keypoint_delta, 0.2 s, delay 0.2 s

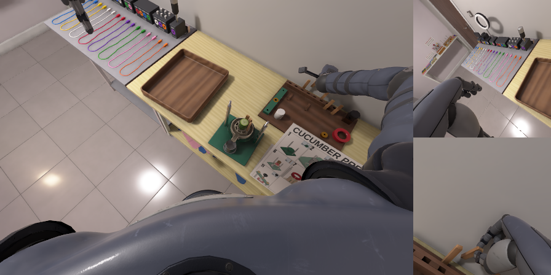R 544 645 592, 23 93 30, 57 -37 74, 0, tips 15 38 123, 17 55 124, 7 44 67, -9 40 59, -21 40 54. L -272 229 404, 0 100 1, 46 1 -89, 96, tips 15 12 123, 21 -106 124, 4 -106 125, -13 -107 122, -28 -104 102. Base. Head -12 66. Camera 754, 0 91 41, 100 0 0

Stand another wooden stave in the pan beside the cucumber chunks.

R500496500500500500500501500t502508498i501492497m500501496r499501498l500501497 L500500500 B500500500
